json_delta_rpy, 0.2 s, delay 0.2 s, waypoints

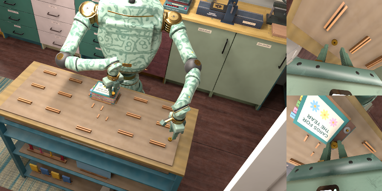R 365 -60 83, 0 0 -100, -61 79 0, 22. L 605 290 64, 0 -1 -100, -96 -26 1, 39. Base. Camera 1417 66 1166, -70 3 -72, -5 99 10

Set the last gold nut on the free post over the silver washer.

{"right": {"position": {"x": 0.0, "y": 0.0, "z": 2.0}, "rotation": {"roll": -0.1, "pitch": -0.3, "yaw": -49.6}, "grip": 0.14}, "left": {"position": {"x": -0.2, "y": 0.5, "z": 0.3}, "rotation": {"roll": 0.0, "pitch": -0.1, "yaw": -0.7}}, "base": {"forward": 0.0, "left": -0.2, "turn_left": 0.0}}
